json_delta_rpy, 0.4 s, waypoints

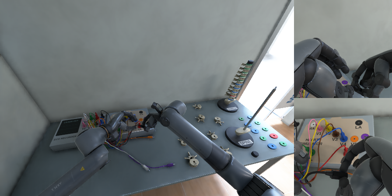R 556 32 144, -35 61 -71, 92 9 -37, 1, tips 17 34 107, 25 57 108, 6 45 63, -14 43 56. L 533 80 210, 32 -67 -67, -93 -11 -34, 23, tips 17 -27 123, 25 -66 124, 6 -66 124, -13 -40 66. Base. Camera 137 3 668, 80 2 -61, 3 -100 0

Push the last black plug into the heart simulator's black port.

{"right": {"position": {"x": -2.9, "y": -0.3, "z": 1.8}, "grip": 0.00, "thumb": {"thumb_x": 3.6, "thumb_y": 11.1, "thumb_z": -5.1}, "index": {"index_x": -1.0, "index_y": -9.9, "index_z": -4.6}, "middle": {"middle_x": 0.0, "middle_y": 0.0, "middle_z": -0.1}, "ring": {"ring_x": 0.1, "ring_y": 0.4, "ring_z": -0.5}}, "left": {"position": {"x": 0.2, "y": -0.1, "z": -0.4}, "rotation": {"roll": 0.1, "pitch": 0.1, "yaw": 0.0}, "thumb": {"thumb_x": -0.1, "thumb_y": -0.1, "thumb_z": 0.0}, "index": {"index_x": 0.0, "index_y": -0.4, "index_z": -0.1}, "middle": {"middle_x": 0.0, "middle_y": -0.3, "middle_z": 0.3}, "ring": {"ring_x": -0.3, "ring_y": 0.0, "ring_z": -0.7}}, "base": {"forward": -0.1, "left": 0.0, "turn_left": 0.0}}
